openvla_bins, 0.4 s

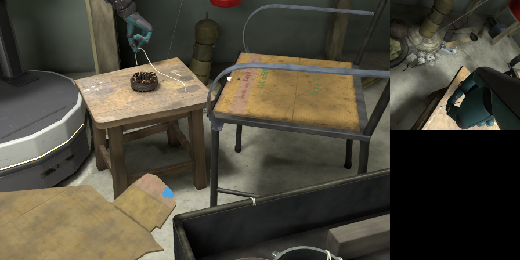R -203 -284 1427, -17 90 39, 82 -9 56, 0, tips 19 43 120, 21 54 120, 5 29 74, -8 26 70, -17 29 63. Camera 939, -1 -85 -53

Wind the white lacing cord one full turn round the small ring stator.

112 138 97 165 87 111 0 128 128 128 128 128 128 128 128 128 128 128 128 128 128 128
